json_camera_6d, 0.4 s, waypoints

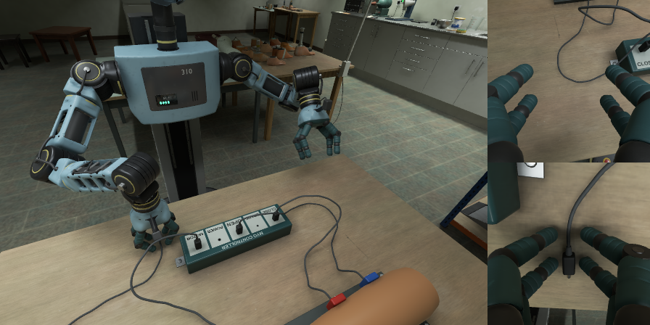R -219 195 597, -3 78 62, -86 29 -41, 22, tips 19 -18 131, 19 19 131, -19 19 131, -19 -20 131. L 217 -30 667, 15 98 -9, -97 13 -22, 72, tips 19 44 131, 19 -44 131, -19 -44 131, -19 44 131. Base. Camera 1345, 3 -78 -62
{"right": {"position": [-0.219, 0.195, 0.597], "rotation": [0.503, 0.549, -0.668, -0.864, 0.290, -0.412], "gripper": 0.022, "thumb": [0.019, -0.018, 0.131], "index": [0.019, 0.019, 0.131], "middle": [-0.019, 0.019, 0.131], "ring": [-0.019, -0.020, 0.131]}, "left": {"position": [0.217, -0.030, 0.667], "rotation": [0.203, -0.122, -0.972, -0.967, 0.128, -0.218], "gripper": 0.072, "thumb": [0.019, 0.044, 0.131], "index": [0.019, -0.044, 0.131], "middle": [-0.019, -0.044, 0.131], "ring": [-0.019, 0.044, 0.131]}, "base": [0.000, 0.000, 0.000]}

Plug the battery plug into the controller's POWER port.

{"right": {"position": [-0.219, 0.195, 0.597], "rotation": [0.503, 0.549, -0.668, -0.864, 0.290, -0.412], "gripper": 0.008, "thumb": [0.019, -0.011, 0.131], "index": [0.019, 0.012, 0.131], "middle": [-0.019, 0.012, 0.131], "ring": [-0.019, -0.014, 0.131]}, "left": {"position": [0.217, -0.030, 0.667], "rotation": [0.202, -0.121, -0.972, -0.967, 0.129, -0.218], "gripper": 0.072, "thumb": [0.019, 0.044, 0.131], "index": [0.019, -0.045, 0.131], "middle": [-0.019, -0.044, 0.131], "ring": [-0.019, 0.045, 0.131]}, "base": [0.000, 0.000, 0.000]}
